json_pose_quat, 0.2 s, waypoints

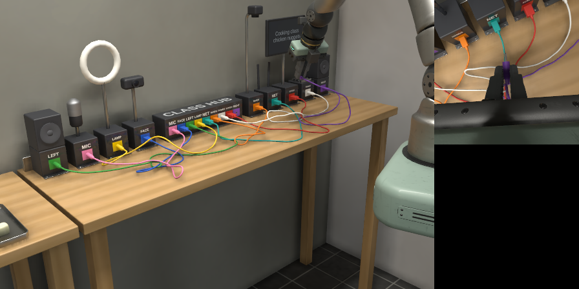R 526 -368 151, 36 -29 -89, -62 -79 1, 9. Camera -73 1084 497, 50 -79 -35, -85 -53 -3
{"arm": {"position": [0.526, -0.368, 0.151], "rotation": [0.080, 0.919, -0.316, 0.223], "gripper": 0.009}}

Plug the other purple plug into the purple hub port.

{"arm": {"position": [0.550, -0.320, 0.151], "rotation": [0.063, 0.934, -0.271, 0.225], "gripper": 0.000}}
